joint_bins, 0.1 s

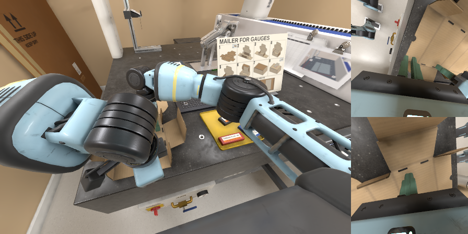R joints 118 3 -89 60 101 -106 -28, 527 -24 16, -34 -12 -93, -94 8 33, 0. L joints 125 15 -83 127 87 -96 30, 353 11 78, 19 -3 -98, 97 16 19, 9. Torso joints 360. Base. Head -14 46. Camera 208 -20 400, 68 -17 -72, -25 -97 0

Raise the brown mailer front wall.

128 128 128 128 128 128 128 1 125 118 122 122 122 129 123 0 128 128 128 128 128 128
